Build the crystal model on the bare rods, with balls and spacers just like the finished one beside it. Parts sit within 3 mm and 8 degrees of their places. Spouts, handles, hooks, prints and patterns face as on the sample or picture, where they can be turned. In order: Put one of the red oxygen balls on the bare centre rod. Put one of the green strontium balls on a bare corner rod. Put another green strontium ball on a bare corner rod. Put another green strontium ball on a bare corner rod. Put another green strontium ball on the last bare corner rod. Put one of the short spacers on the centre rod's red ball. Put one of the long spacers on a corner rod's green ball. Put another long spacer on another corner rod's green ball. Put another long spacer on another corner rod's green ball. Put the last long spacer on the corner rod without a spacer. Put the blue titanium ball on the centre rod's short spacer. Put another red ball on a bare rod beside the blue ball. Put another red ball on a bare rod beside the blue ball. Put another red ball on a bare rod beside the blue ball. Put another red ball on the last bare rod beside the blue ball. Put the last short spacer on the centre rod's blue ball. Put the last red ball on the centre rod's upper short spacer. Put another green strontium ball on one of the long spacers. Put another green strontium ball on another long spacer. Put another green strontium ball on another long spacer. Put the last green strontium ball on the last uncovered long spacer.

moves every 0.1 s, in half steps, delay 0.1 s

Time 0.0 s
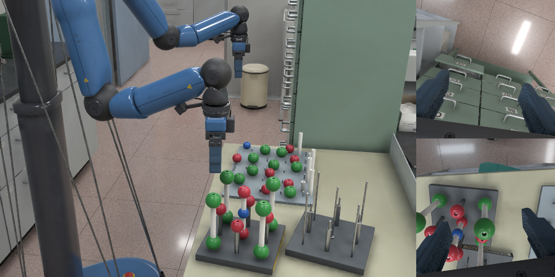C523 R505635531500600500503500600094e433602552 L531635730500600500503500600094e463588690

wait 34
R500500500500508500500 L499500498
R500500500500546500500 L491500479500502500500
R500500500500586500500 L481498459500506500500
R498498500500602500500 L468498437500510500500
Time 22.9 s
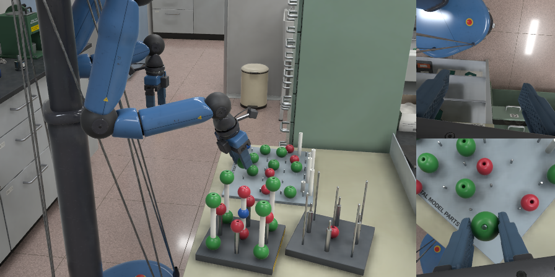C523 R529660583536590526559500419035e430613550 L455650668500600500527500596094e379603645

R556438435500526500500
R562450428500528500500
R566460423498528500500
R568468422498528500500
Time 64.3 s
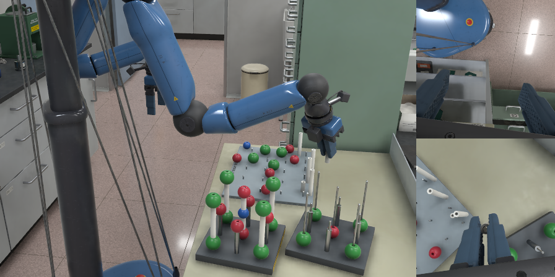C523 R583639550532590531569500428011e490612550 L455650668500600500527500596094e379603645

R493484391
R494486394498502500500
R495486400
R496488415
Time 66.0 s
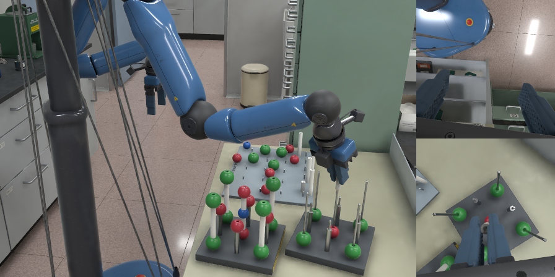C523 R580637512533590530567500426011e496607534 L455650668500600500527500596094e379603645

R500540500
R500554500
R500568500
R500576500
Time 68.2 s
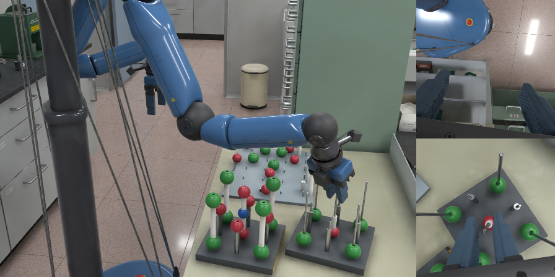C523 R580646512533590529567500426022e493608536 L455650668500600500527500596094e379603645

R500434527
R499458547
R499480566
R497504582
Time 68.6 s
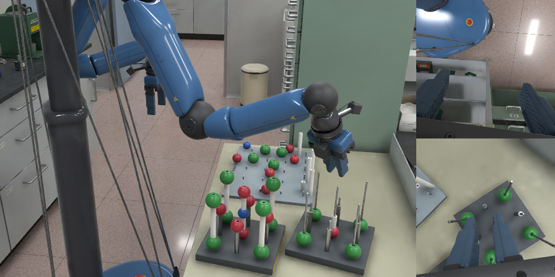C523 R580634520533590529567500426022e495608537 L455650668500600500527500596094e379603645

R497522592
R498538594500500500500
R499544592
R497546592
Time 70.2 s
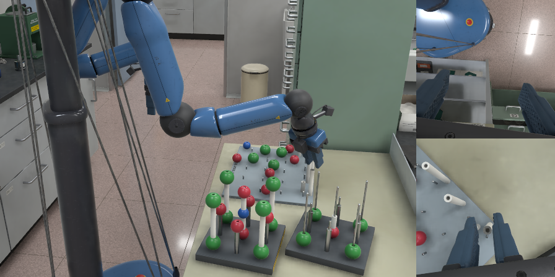C523 R579656571533590529567500426022e481615556 L455650668500600500527500596094e379603645

R498532500
R500540500
R500540500
R500532500
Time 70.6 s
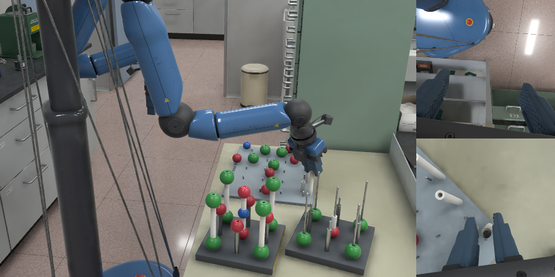C523 R579663571532590530567500426022e480615556 L455650668500600500527500596094e379603645

R500520500
R500510500
hold
hold
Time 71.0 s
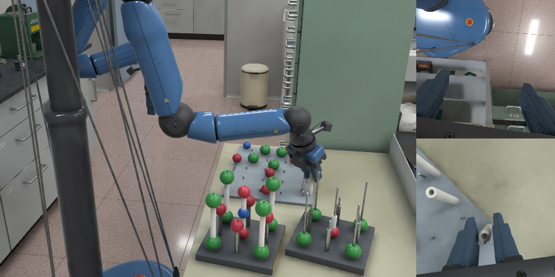C523 R579668571533590530567500426022e480615556 L455650668500600500527500596094e379603645

R500500500500500500486
hold
hold
hold
hold
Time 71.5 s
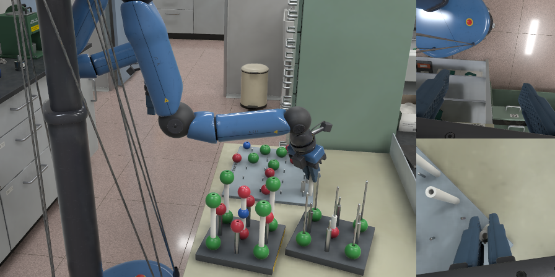C523 R579668571533590530567500426012e480615556 L455650668500600500527500596094e379603645

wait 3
R500488500
R498474500
R499452498
R499432494
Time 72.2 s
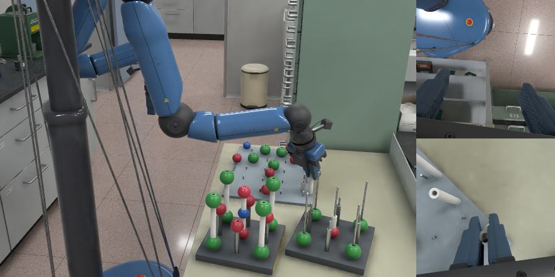C523 R579665571533590529567500426012e480615556 L455650668500600500527500596094e379603645

R498416483
R497410470
R494414455
R492424440
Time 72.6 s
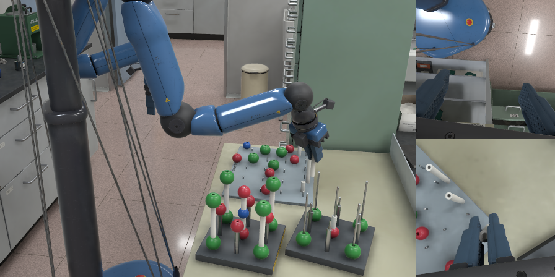C523 R578647567533590529567499426012e482615555 L455650668500600500527500596094e379603645

R491438426
R491450416
R490460411
R491466418
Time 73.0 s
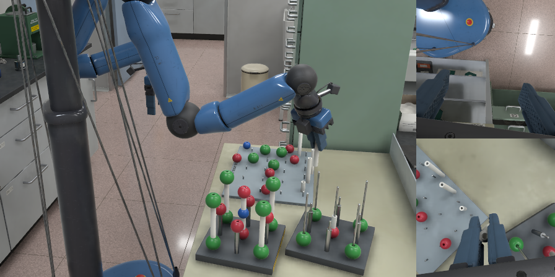C523 R576633551533590530567500426012e486613550 L455650668500600500527500596094e379603645

R492474430
R493480445
R494486464
R499492479
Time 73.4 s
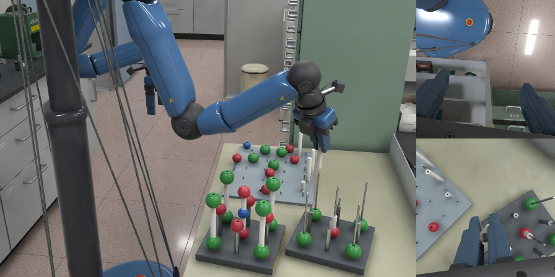C523 R574627535533590530567500426012e489611544 L455650668500600500527500596094e379603645

R498496491
hold
R500500500
hold
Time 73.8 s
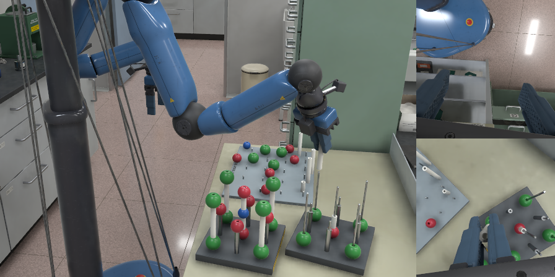C523 R574626533533590530567500426012e490611543 L455650668500600500527500596094e379603645

hold
R502504500
R501510502
R500514502
R500514500
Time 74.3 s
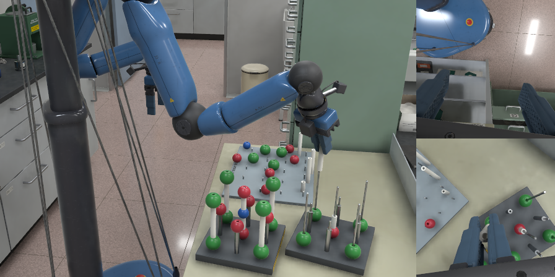C523 R574627533533590530567500426012e490611543 L455650668500600500527500596094e379603645

R500518500
R500526500
R500540500
R500554500
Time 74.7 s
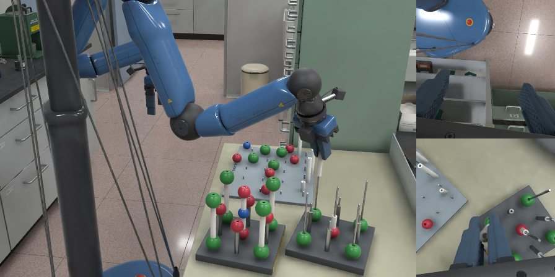C523 R574631533532590530567500426012e488612544 L455650668500600500527500596094e379603645

R500568500
R500574500
R500568500
R500558500
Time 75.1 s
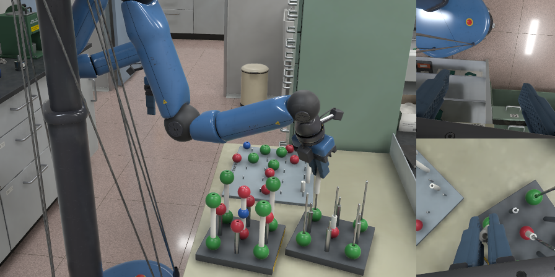C523 R574646533532590530568500426012e484613546 L455650668500600500527500596094e379603645

R500540500
R500526500500500500511
R500514500
hold
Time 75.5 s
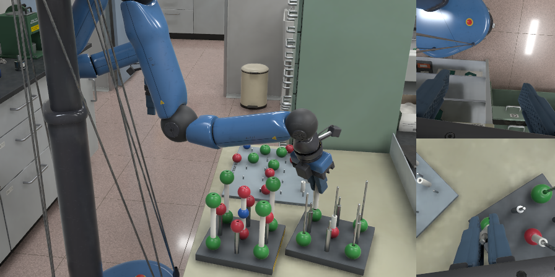C523 R574656533533590530568500426012e482614546 L455650668500600500527500596094e379603645

hold
hold
hold
hold
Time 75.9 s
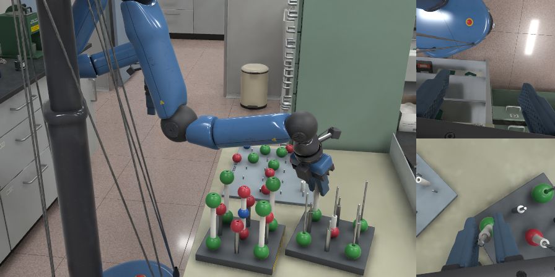C523 R574656533532590530567500426023e482614546 L455650668500600500527500596094e379603645

R500500500
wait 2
R500488500
R500470500
R500446500
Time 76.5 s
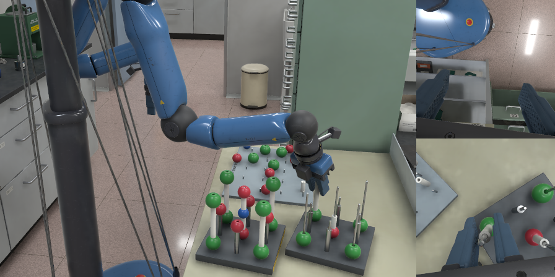C523 R574655533532590530567500426023e482614546 L455650668500600500527500596094e379603645

R500428502
R501418513
R504422526
R507444547
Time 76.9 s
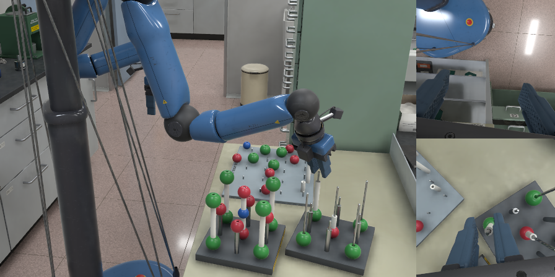C523 R574641534533590530567500426023e485613546 L455650668500600500527500596094e379603645

R513466567
R515492584
R516512596
R518528599
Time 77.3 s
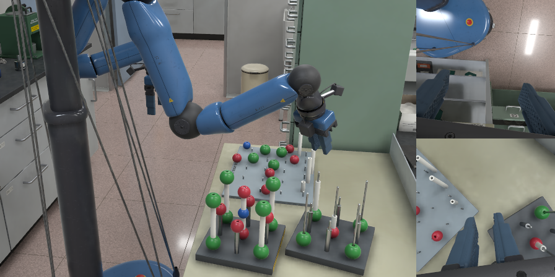C523 R577633548532590529567500426023e487613549 L455650668500600500527500596094e379603645

R516536596
R515540594
R517540594
R517540594
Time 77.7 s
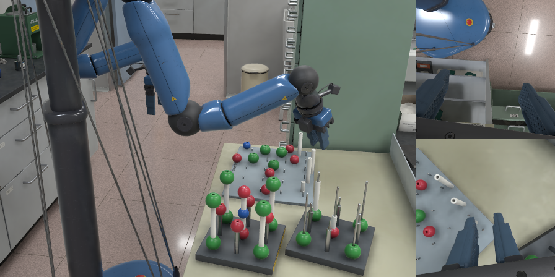C523 R581640570532590529567500426023e486613555 L455650668500600500527500596094e379603645

R517540594
R515540592
R515538586
R513532573
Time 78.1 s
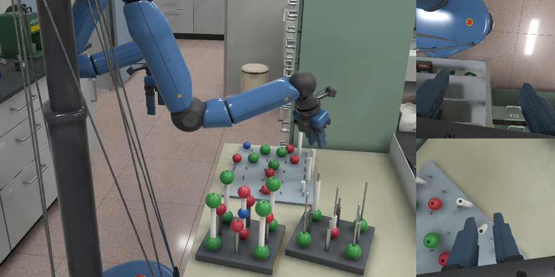C523 R584649591532590529567500426023e488613561 L455650668500600500527500596094e379603645

R509524558
R505516538
R505508522
R502504509
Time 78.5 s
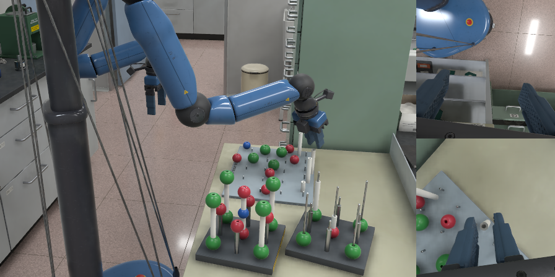C523 R587655604532590530567500426023e491611565 L455650668500600500527500596094e379603645

hold
R500500500
hold
R500500500
R498506500
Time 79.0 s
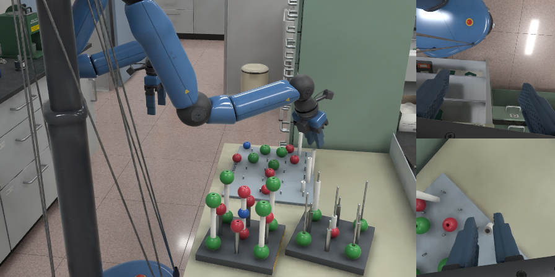C523 R587656605533590530567500426023e491611566 L455650668500600500527500596094e379603645

R498518500
R498532500
R498542500
R500542500
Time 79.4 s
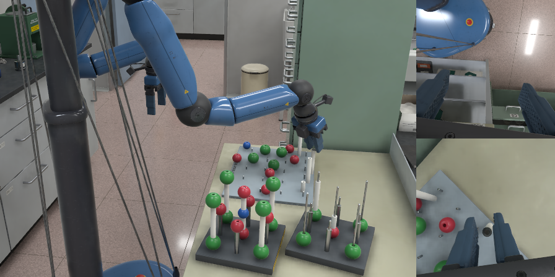C523 R587661605532590530568500426023e491611566 L455650668500600500527500596094e379603645

R500534500
R500520500
R500510500
hold
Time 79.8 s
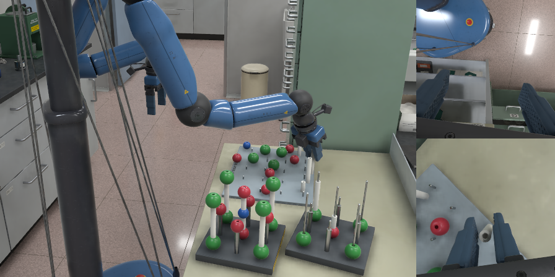C523 R587667605532590530567500426023e491611566 L455650668500600500527500596094e379603645

hold
R500498500500500500486
hold
hold
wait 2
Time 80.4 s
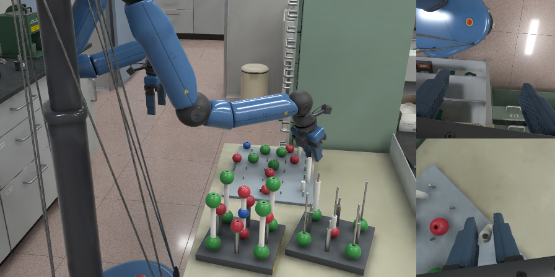C523 R587668605532590530567500426020e491611566 L455650668500600500527500596094e379603645

hold
R500500500500500500497
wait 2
R500488498
R499476494
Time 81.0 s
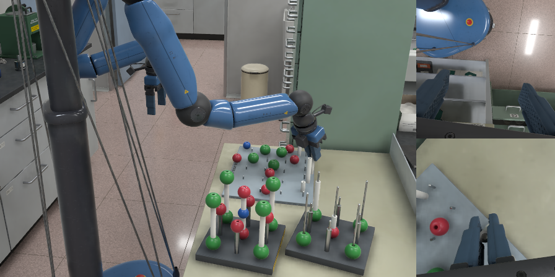C523 R587667605532590530568500426012e491611566 L455650668500600500527500596094e379603645

R503468480
R507462461
R511458435
R514458417
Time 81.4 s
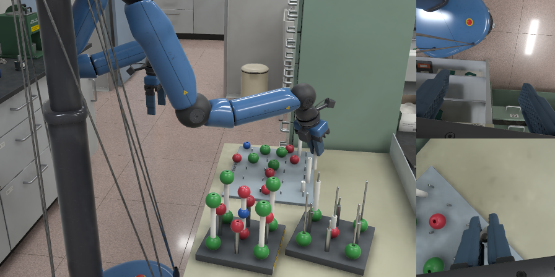C523 R588660599533590530567500426012e491611564 L455650668500600500527500596094e379603645

R515460409
R518460408
R518460406
R516460407
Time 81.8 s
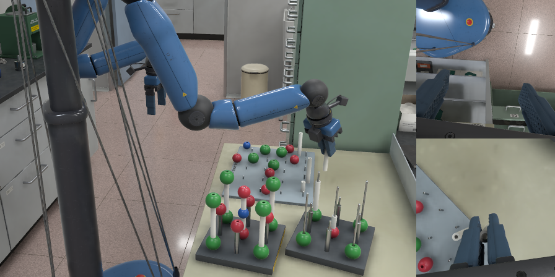C523 R591651578533590530568500426012e493611559 L455650668500600500527500596094e379603645

R516460407
R516460407
R516460407
R516460407
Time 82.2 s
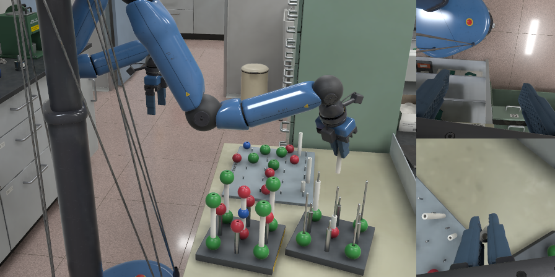C523 R595642557533590530568500426012e498609552 L455650668500600500527500596094e379603645

R518460408
R518460408
R515460409
R514462415
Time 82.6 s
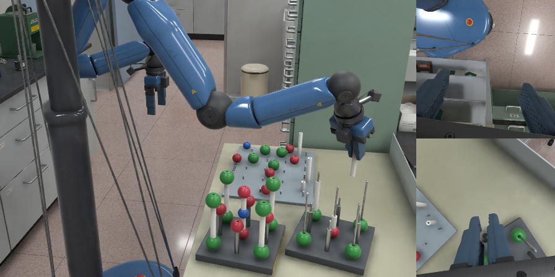C523 R599633537532590530568500426012e505604543 L455650668500600500527500596094e379603645

R513468429
R509476445
R507484463
R503490478
